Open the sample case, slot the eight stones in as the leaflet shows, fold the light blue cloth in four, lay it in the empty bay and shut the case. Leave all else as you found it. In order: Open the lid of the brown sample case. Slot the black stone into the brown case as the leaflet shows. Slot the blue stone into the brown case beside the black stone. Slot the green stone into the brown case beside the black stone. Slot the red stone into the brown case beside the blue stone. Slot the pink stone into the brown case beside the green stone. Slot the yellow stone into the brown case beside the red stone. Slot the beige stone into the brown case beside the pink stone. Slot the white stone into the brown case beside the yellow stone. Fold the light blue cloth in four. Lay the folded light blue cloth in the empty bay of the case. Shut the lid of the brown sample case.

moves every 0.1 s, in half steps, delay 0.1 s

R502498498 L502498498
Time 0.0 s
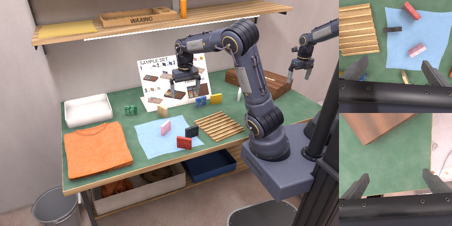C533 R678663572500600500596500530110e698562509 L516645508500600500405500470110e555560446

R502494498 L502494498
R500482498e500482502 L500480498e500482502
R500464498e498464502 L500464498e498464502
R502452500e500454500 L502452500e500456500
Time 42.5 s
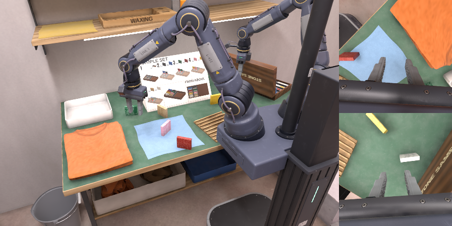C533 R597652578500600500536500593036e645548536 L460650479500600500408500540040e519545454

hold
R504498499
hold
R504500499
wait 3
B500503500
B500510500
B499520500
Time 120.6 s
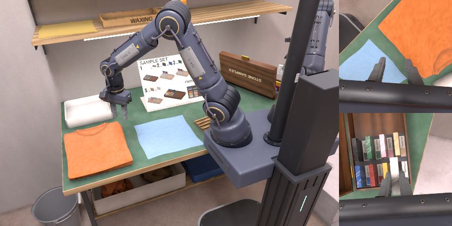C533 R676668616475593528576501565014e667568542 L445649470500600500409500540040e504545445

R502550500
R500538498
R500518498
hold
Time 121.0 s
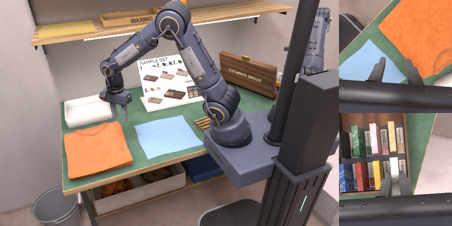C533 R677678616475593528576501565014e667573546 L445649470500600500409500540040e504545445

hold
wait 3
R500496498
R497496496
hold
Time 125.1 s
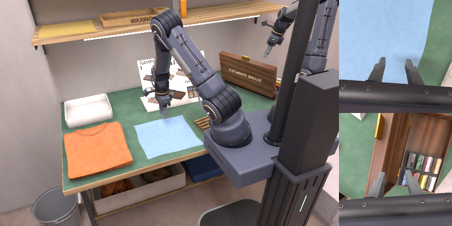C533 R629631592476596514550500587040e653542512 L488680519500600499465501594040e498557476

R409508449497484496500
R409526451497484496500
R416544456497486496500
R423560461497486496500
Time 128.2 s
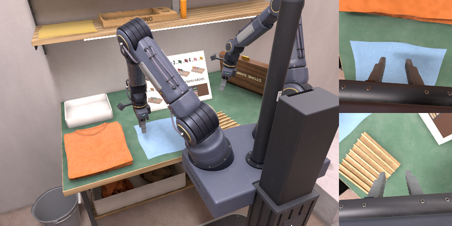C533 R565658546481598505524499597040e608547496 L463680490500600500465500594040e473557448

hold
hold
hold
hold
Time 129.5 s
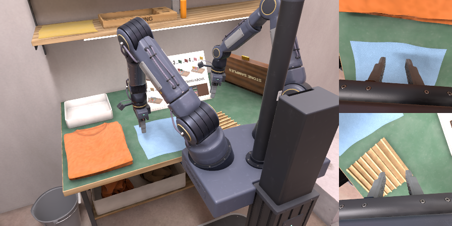C533 R547662532488599500501500600040e593549494 L463680491500600500465500594040e473557448

R423520437501470492500
R424528439502470490500
R431538444503472491500
R437548449503472493500e425538485
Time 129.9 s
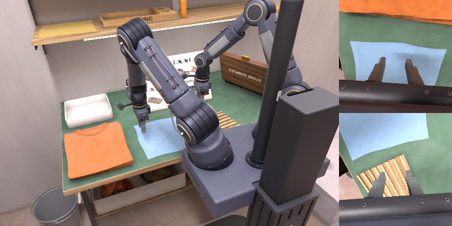C533 R530668519496600499478500598040e577554491 L463680491500600500465500594040e473557448

R451552461501478494500e431540488
R470548474501486496500
R488536490
R499520496500500502500
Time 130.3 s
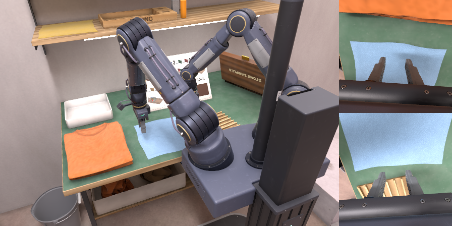C533 R520679512501600500465500594040e565561490 L463680491500600500465500594040e473557448

hold
R502498498
hold
hold
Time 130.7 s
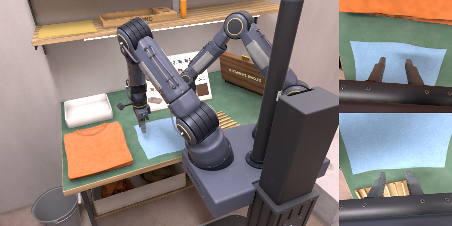C533 R520681512500600500465500594040e565562490 L463680491500600500465500594040e473557448

hold
R502520500 L500520500
R502542500500502500500 L498542502500502500500
R500558498 L495558505500504500500
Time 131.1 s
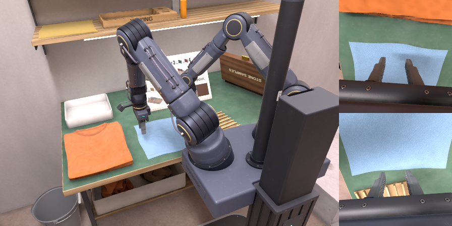C533 R520685512500600500466500594040e563565491 L463685491500600499465501594040e472560451

R500558498500502500500 L497558505
R502550498 L500550502502502500500
R502538500500502502500 L502538500
R502524500 L502524498
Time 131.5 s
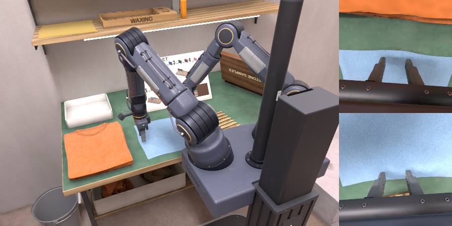C533 R519697512500600500467500594040e558572494 L462697492501600500467500594040e468567458

R502514498 L502514500
R502506498
hold
R502498500
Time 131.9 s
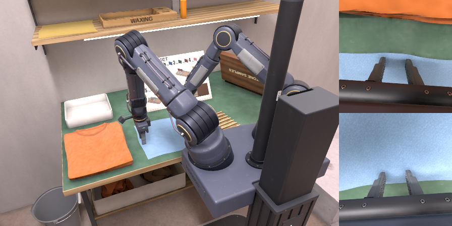C533 R519699512500600500467500594040e557573494 L462699492500600500467500594040e468569459

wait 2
R502500500 L504500497
R502502500500500500492 L502502498500500502494
R502504500 L502502500
R502506502500500500490 L502502502500500500490
L501502504500500500490
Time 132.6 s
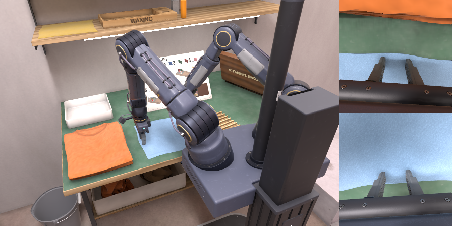C533 R519699512500600500467500594040e557574494 L462699492500600500467500594037e468569460

R502504502500500500490 L501502504500500500490
R502504502500500500490 L501502504
R502504502500500500490 L501502504502500500490
R502504502 L499502506
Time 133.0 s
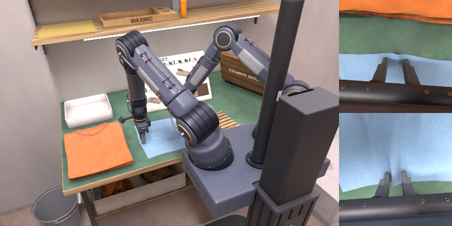C533 R519699512500600500467500594016e557574495 L462699492500600499467501594030e468569460

R502504502500500500493 L499502506500500500490
R503504504 L501502504500500500490
R503504504500500500496 L501502504500500500491
L500502502500500500494
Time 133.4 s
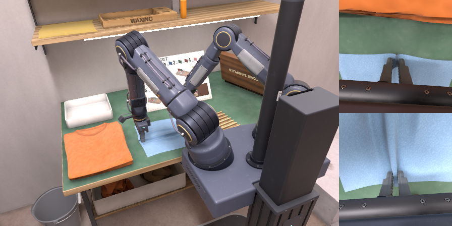C533 R519699513500600500467500595009e557574495 L461699493500600500467500594008e468570460

R503504504
L500502502
R501504506
L500502502
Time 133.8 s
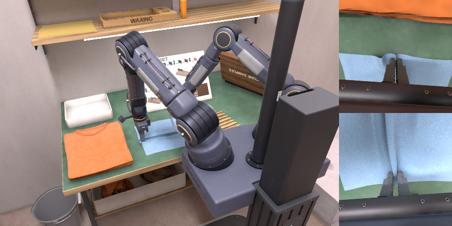C533 R519699513500600500467500595009e557575495 L461699493500600499467501594003e468570460

R501502506 L501502504
hold
hold
hold
R504478501 L499476504504502501500
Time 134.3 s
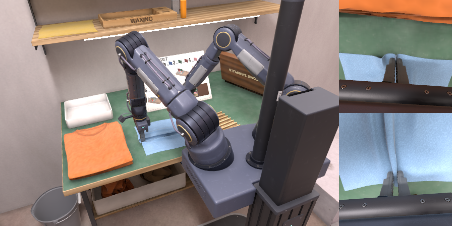C533 R518699513500600500467500595009e557575495 L461699493500600499467501594003e468570460

R504452499 L499450506
R505430495500502502500 L500430502502504502500
R505422491500504502500 L502420500
R505416493500506500500 L500414502500504500500
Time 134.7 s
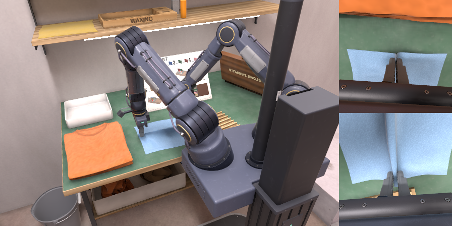C533 R519688513499600500468500595009e563565492 L461688495500600501469499595002e471561452

R505418493500506498500 L500418502500506500500
R503420493500506500500 L500420502500506500500
R504424487500508500500 L499422504500508500500
R501440467500518500500 L491440505498518500500
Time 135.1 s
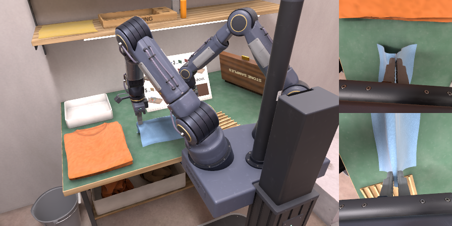C533 R519670512499600500473500596009e571555487 L460670495500600501473499596002e475553441

R498462448500528500500 L484462504498528500500
R494482434500534498500 L481480505500534500500
R489494429500536498500 L481492505500538502500
R486500425500538500500e481494440 L484498504500538502500
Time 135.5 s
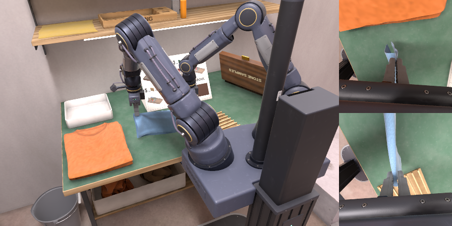C533 R517663500500600500495500600009e571551476 L457662497500600501495499600002e473553439

R484500426500538500500 L489500506500538500500
R482498426500538500500 L491500505500538500500
R481500430498536500500 L495500505500536502500
R483506440496532501500 L500506510498534502500
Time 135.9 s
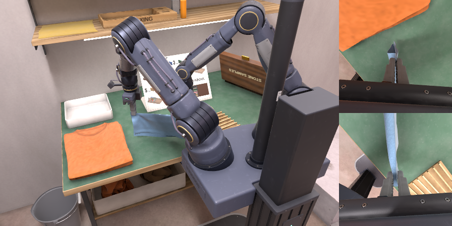C533 R513663484500600500523500597008e567551464 L454663498500600501524499597002e471555439

R488516459494528503500 L505514517494528503500
R499530496490516504500 L511528529491516505500
R514544526485506506500 L518542540487506506500
R521550541483502507500 L521548543485500506500
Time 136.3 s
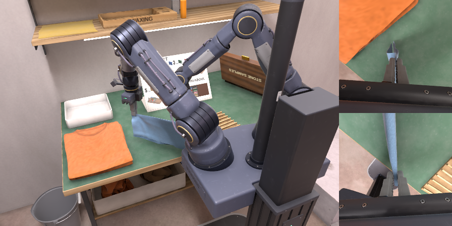C533 R511668479498600495539505592008e564553467 L455668503497600496540505591002e469560449

R521548543485500506500 L521548541485500508500
R520548539485498508500 L520546539485500508500
R520546539485498508500 L518546540485500508500
R521544541487500506500 L519544542487500506500
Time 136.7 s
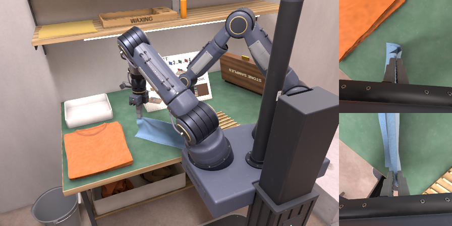C533 R515679488492598483539519590008e564560485 L459679512492598484540518590002e472571465

R518542540488500504500 L518540540489500506500
R518538536490500504500 L518536536491498505500
R520536535492500503500 L518534536493500505500
R520534535493500505500 L518534536494500503500
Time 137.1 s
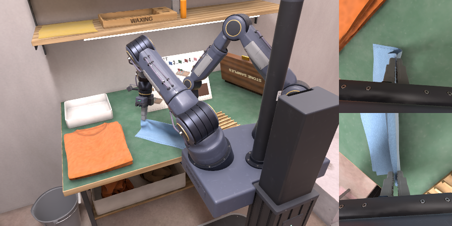C533 R518688497489596475538528588008e566567498 L463688521489596475538528588002e476581477

R518532538493500505500 L518534536494500503500
R516530536492500503500 L517530534494500503500
R517526530 L515524532494500503500
R514518524498500500500 L512516526
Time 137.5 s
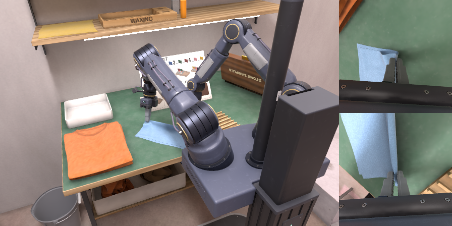C533 R522695505486594469537534587007e569574508 L466695529487595470538532587002e480592485

R511510521 L511510521
R508504513 L508504511
R505500503500500500506 L503500504500500502511
hold
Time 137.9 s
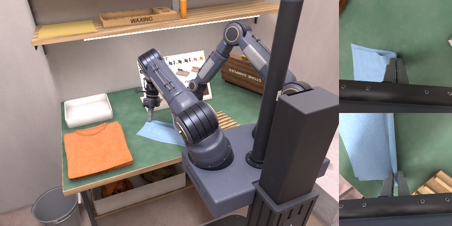C533 R524698509486594469537534586007e570576510 L468697533486594469537533586002e482595487

hold
hold
L502498498
hold
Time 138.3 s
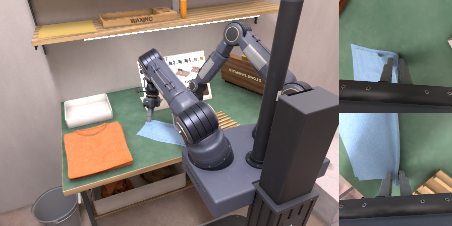C533 R524698508486594468537534586013e570576510 L468697533486594469537534586013e482595487

R502498500 L502496500
R505488507 L505488507
R509476517502498502500 L508476513502500498500
R507462519506494501500e508472485 L509458505506494497500
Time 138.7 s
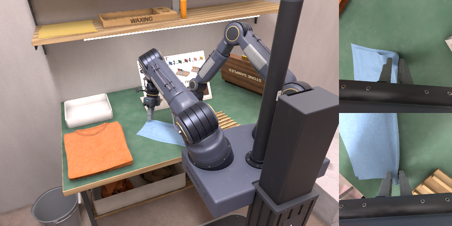C533 R524695511486594469536534587013e572574510 L469695534486594470538533587013e482594487

R505456517512490502526 L504448489510486498526
R499460518515480506500 L500452472512476496500
R497474521513472508500 L500466458509470495500
R491488522509468509500 L501480451507466495500
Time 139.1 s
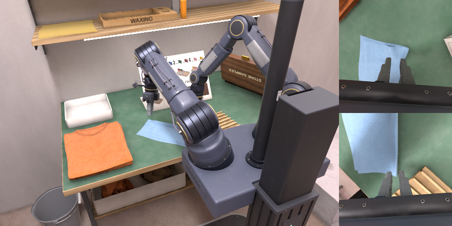C533 R524687515487596476522526594021e574568507 L469685529493597476523525594032e478583480

R489496522507468509500 L502488449505464495500
R487498518507468509500 L505492451505462493500
R484496517508468511500 L507494450507462493500
R482496515508466511500 L509494452507464495500
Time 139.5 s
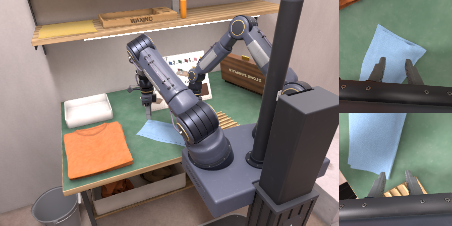C533 R521687520485597478497521598039e575570509 L469684519504598480497520598039e473575471

R480496515508466511500 L511494454507464495500
R479496511506468511500 L514496457509464493500
R477496510504466510500 L514496457509464493500
R477496508504466510500 L514494461509466495500
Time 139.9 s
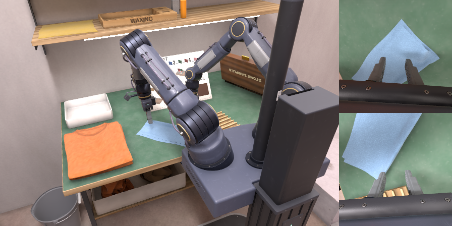C533 R516686523484596478470516594039e576573512 L471683509513598489471515594039e470568462

R475494506504466512500 L517496463510464496500
R474494504504468510500 L519496467509464495500
R474494502504468510500 L519496469511464494500
R471494498504466510500 L519498469512464496500
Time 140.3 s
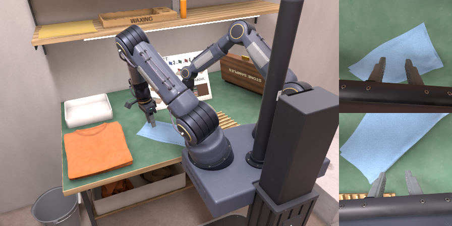C533 R510685524482596477446510583039e575578515 L475683502518598501446509584039e470563453

R471492496504466510500 L520498471512466496500
R471492494502466510500 L520498475512464496500
R472494492501466508500 L521498477512464496500
R472492490501466508500 L521498479514466496500
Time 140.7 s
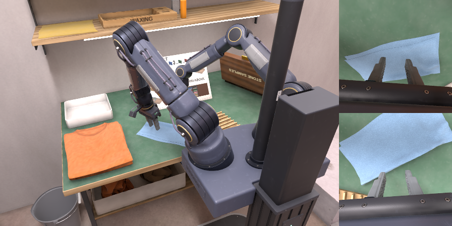C533 R503684523483595473425505566039e573582516 L479683496519597515425504566039e470558446

R472492488501466508500 L519498481514466498500
R476492488501468506500 L518496485512468498500
R477494485501470506500 L518496487512470498500
R482496489501478504500 L515498490510478498500
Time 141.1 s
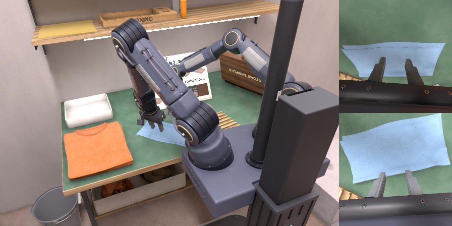C533 R497683520485594470411501546039e570587516 L482682493515595529411500546039e471556442

R489496492499486504500 L509498495506486499500
R497496494498492502500 L504498497502492500500
hold
hold
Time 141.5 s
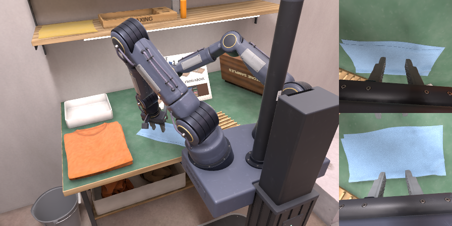C533 R495682519486594468408500539039e568588516 L483682492513594532408500540039e471556441

hold
R502518500502498500500 L508518501500498500500
R504538501 L512536502500496500500
R505548503500496500500 L512548502500496500500
R505548503 L512548502500496500500
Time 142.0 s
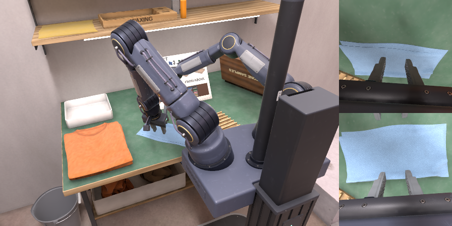C533 R496688520487594469407500538039e567593517 L484688492513594532408500538039e468561447

R504542499 L508542501
R504532499 L504532499
R504520499 L502520500
R502512500 L502512500
